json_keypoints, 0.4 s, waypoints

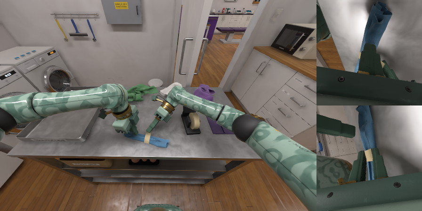R 440 41 37, -55 62 -56, 63 -14 -77, 14. L 416 106 50, -8 -21 -98, 97 -26 -2, 0. Base. Head 0 45. Camera 163 0 477, 71 0 -71, 0 -100 0
{"right": {"points": [505.1, -33.9, 104.4, 429.1, 43.3, 50.1, 450.1, 38.6, 24.4]}, "left": {"points": [425.6, 130.6, 166.9, 426.1, 103.1, 49.6, 406.8, 108.3, 50.0]}, "base": [0.0, 0.0, 0.000], "head": [0.000, 0.786]}

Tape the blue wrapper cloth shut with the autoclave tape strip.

{"right": {"points": [505.1, -34.0, 104.3, 429.1, 43.1, 49.9, 450.2, 38.4, 24.2]}, "left": {"points": [417.0, 131.0, 162.2, 422.3, 84.2, 51.4, 402.5, 88.2, 50.6]}, "head": [-0.001, 0.786]}
